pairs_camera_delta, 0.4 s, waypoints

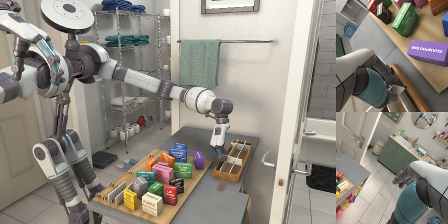R -352 -97 666, 1 95 30, 95 8 -31, 119, tips 21 -14 152, 30 130 154, 6 130 155. L 279 224 1254, 37 85 39, 47 -53 70, 0, tips 20 -49 153, 33 -69 155, 9 -68 154. Base. Camera 1490, -1 -96 -29

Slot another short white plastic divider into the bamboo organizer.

R: position x=+0 y=+1 z=+0 | L: position x=-2 y=+3 z=-2 rotation rx=+4.8 ry=+1.3 rz=-3.3 thumb thumb_x=+2 thumb_y=-12 thumb_z=-4 index index_x=-1 index_y=+6 index_z=-2 middle middle_x=-1 middle_y=+5 middle_z=-2 | base forward=+0 left=+0 turn_left=+0.0
